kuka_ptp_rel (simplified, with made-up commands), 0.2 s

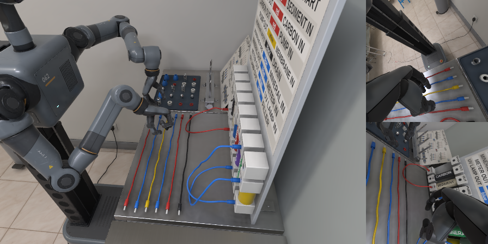R joints 18 12 -41 124 -6 -93 -3, 505 -45 170, 29 -35 -89, 75 66 -1, 9, tips 18 28 108, 26 65 109, 6 44 75, -13 40 67. L joints 44 79 -48 137 91 -79 -97, 439 189 153, 53 1 -85, 80 35 49, 29, tips 17 -24 124, 26 -70 125, 6 -70 125, -15 -70 121. Torso joints 768. Base. Camera 664 -667 791, -10 74 -67, 99 11 -3

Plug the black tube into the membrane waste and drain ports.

R: PTP_REL {A1 2.18, A2 0.73, A3 0.49, A4 -2.96, A5 1.24, A6 -1.31, A7 14.86}
R: GRIP(9.8)
L: PTP_REL {A1 -0.93, A2 0.30, A3 1.34, A4 -0.08, A5 2.81, A6 2.20, A7 4.04}
